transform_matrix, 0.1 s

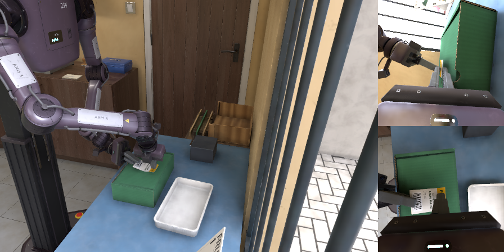R 460 -1 95, 1 38 -93, 100 -2 0, 0. L 388 0 94, 92 -35 -16, -17 0 -99, 8. Base. Camera 788 -898 767, -18 87 -46, 97 23 4
right matrix: 0.014 1.000 0.009 0.460 0.926 -0.016 0.377 -0.001 0.377 0.003 -0.926 0.095; gripper: 0.000
left matrix: -0.347 -0.168 0.923 0.388 -0.936 0.002 -0.352 0.000 0.057 -0.986 -0.158 0.094; gripper: 0.008
base: 0.000 0.000 0.000

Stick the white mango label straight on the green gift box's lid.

right matrix: 0.017 1.000 0.008 0.459 0.927 -0.019 0.374 -0.002 0.374 0.001 -0.927 0.088
left matrix: -0.349 -0.169 0.922 0.375 -0.936 0.004 -0.353 0.004 0.056 -0.986 -0.160 0.097; gripper: 0.009
